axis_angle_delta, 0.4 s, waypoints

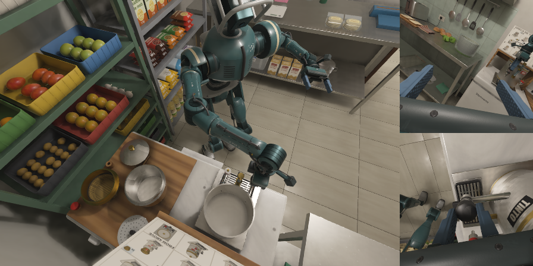R 609 -249 178, -2 0 -100, 64 -77 -1, 34. L 403 287 207, 86 -51 -7, -48 -84 25, 110. Base. Camera 716 -508 863, -49 21 -84, 48 88 -6

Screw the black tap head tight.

right position: 0.1 0.0 0.1; rotation: -0.13 0.22 -0.97 0.5; gripper: 4.5
left position: 0.0 0.0 0.0
base: 0.0 0.0 0.0
